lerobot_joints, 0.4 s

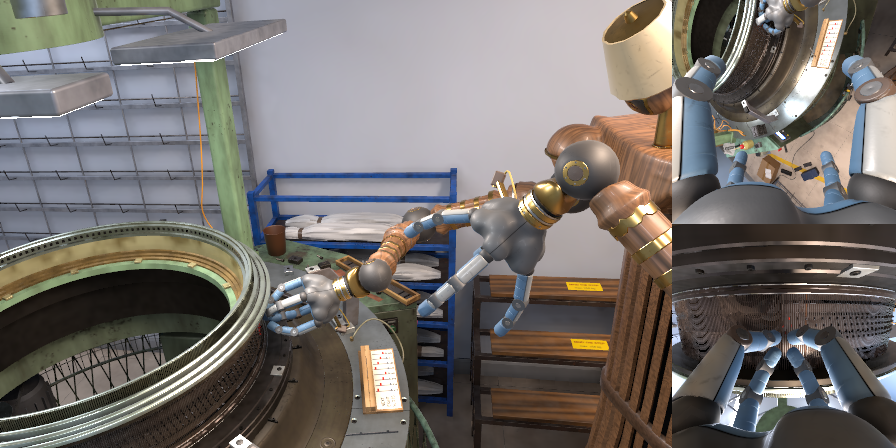R joints 38 70 -85 104 5 -76 31, 926 -156 220, 93 -13 -34, 34 66 67, 20, tips 0 -19 179, 20 0 179, 0 20 179, -20 0 179. L joints 68 92 -45 119 -75 88 -78, 602 257 509, 48 -43 -76, -70 -71 -4, 195, tips 0 110 179, 110 0 179, 0 -110 179, -110 0 179. Torso joints 541. Camera 906 1032 996, -12 -90 -41, -98 17 -7
{"right_j1.pos": 38.0, "right_j2.pos": 70.2, "right_j3.pos": -85.4, "right_j4.pos": 103.5, "right_j5.pos": 4.7, "right_j6.pos": -75.7, "right_j7.pos": 30.7, "right_grip.pos": 10, "right_thumb_x.pos": 0.0, "right_thumb_y.pos": -19.4, "right_thumb_z.pos": 178.5, "right_index_x.pos": 20.0, "right_index_y.pos": 0.4, "right_index_z.pos": 178.8, "right_middle_x.pos": -0.4, "right_middle_y.pos": 20.0, "right_middle_z.pos": 178.8, "right_ring_x.pos": -20.0, "right_ring_y.pos": 0.3, "right_ring_z.pos": 179.4, "left_j1.pos": 67.6, "left_j2.pos": 92.4, "left_j3.pos": -44.9, "left_j4.pos": 119.3, "left_j5.pos": -74.9, "left_j6.pos": 88.2, "left_j7.pos": -77.6, "left_grip.pos": 100, "left_thumb_x.pos": 0.0, "left_thumb_y.pos": 109.8, "left_thumb_z.pos": 178.8, "left_index_x.pos": 109.9, "left_index_y.pos": 0.0, "left_index_z.pos": 178.8, "left_middle_x.pos": 0.0, "left_middle_y.pos": -109.9, "left_middle_z.pos": 178.8, "left_ring_x.pos": -109.9, "left_ring_y.pos": 0.0, "left_ring_z.pos": 178.8, "t1.pos": 540.6}

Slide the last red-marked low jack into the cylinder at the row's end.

{"right_j1.pos": 42.0, "right_j2.pos": 72.4, "right_j3.pos": -86.4, "right_j4.pos": 110.5, "right_j5.pos": 13.1, "right_j6.pos": -75.9, "right_j7.pos": 25.6, "right_grip.pos": 10, "right_thumb_x.pos": 0.0, "right_thumb_y.pos": -19.4, "right_thumb_z.pos": 178.6, "right_index_x.pos": 19.8, "right_index_y.pos": 0.4, "right_index_z.pos": 178.8, "right_middle_x.pos": -0.3, "right_middle_y.pos": 19.9, "right_middle_z.pos": 178.8, "right_ring_x.pos": -19.8, "right_ring_y.pos": 0.2, "right_ring_z.pos": 179.4, "left_j1.pos": 67.6, "left_j2.pos": 92.3, "left_j3.pos": -45.0, "left_j4.pos": 119.4, "left_j5.pos": -75.0, "left_j6.pos": 88.2, "left_j7.pos": -77.5, "left_grip.pos": 100, "left_thumb_x.pos": 0.0, "left_thumb_y.pos": 109.8, "left_thumb_z.pos": 178.8, "left_index_x.pos": 109.9, "left_index_y.pos": 0.0, "left_index_z.pos": 178.8, "left_middle_x.pos": 0.0, "left_middle_y.pos": -109.9, "left_middle_z.pos": 178.8, "left_ring_x.pos": -109.9, "left_ring_y.pos": 0.0, "left_ring_z.pos": 178.8, "t1.pos": 541.1}
